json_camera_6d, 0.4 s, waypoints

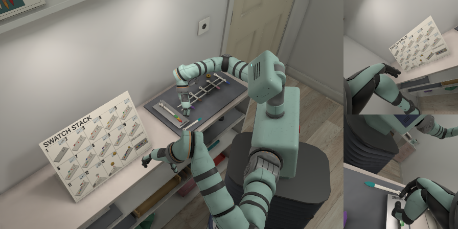R 68 -3 1510, -5 67 74, 14 74 -66, 5, tips 15 26 90, 15 52 91, 6 36 62. L -36 171 994, 0 67 75, 96 22 -19, 81, tips 13 10 103, 18 -89 104, 3 -90 105. Base. Camera 1184, 0 -67 -75
{"right": {"position": [0.068, -0.003, 1.510], "rotation": [0.989, -0.075, 0.129, 0.142, 0.740, -0.657], "gripper": 0.005, "thumb": [0.015, 0.026, 0.090], "index": [0.015, 0.052, 0.091], "middle": [0.006, 0.036, 0.062]}, "left": {"position": [-0.036, 0.171, 0.994], "rotation": [0.287, -0.714, 0.639, 0.958, 0.216, -0.190], "gripper": 0.081, "thumb": [0.013, 0.010, 0.103], "index": [0.018, -0.089, 0.104], "middle": [0.003, -0.090, 0.105]}, "base": [0.000, 0.000, 0.000]}

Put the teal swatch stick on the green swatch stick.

{"right": {"position": [0.107, 0.020, 1.508], "rotation": [0.797, -0.406, 0.446, 0.601, 0.597, -0.530], "gripper": 0.005, "thumb": [0.015, 0.026, 0.090], "index": [0.015, 0.051, 0.091], "middle": [0.006, 0.036, 0.062]}, "left": {"position": [-0.036, 0.171, 0.994], "rotation": [0.287, -0.713, 0.639, 0.958, 0.215, -0.190], "gripper": 0.081, "thumb": [0.013, 0.010, 0.103], "index": [0.018, -0.089, 0.104], "middle": [0.003, -0.090, 0.105]}, "base": [0.000, 0.000, 0.000]}
